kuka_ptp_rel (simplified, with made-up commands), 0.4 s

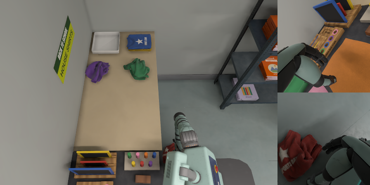R joints 23 58 -83 96 23 -49 -92, 147 -326 232, 45 7 -89, -88 -16 -45, 70, tips 13 -2 105, 18 81 105, 3 80 105. L joints 141 94 -50 127 149 -119 97, 455 199 972, 0 -1 -100, -97 26 0, 35, tips 13 -15 105, 18 -63 106, 4 -63 105. Torso joints 7. Base. Camera 474 170 2129, 1 -52 -86, -100 0 -1

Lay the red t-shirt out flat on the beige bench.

R: PTP_REL {A1 1.86, A2 -6.91, A3 -0.12, A4 -11.38, A5 -0.31, A6 4.02, A7 -1.37}
L: GRIP(35.2)
